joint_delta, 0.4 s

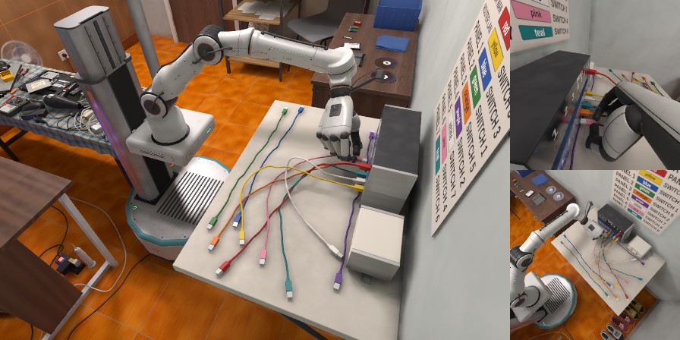R joints -6 42 58 -75 88 102, 844 -96 33, 45 -15 -88, -18 -98 7, 0, tips 25 52 154, 27 82 156, 9 64 89, -14 61 79, -31 59 72. Torso joints 309. Base. Camera 835 -800 698, -29 62 -73, 93 37 -5

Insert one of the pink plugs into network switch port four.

R501524453504534467500t502513494i502488494m500500500r500500500l501500501
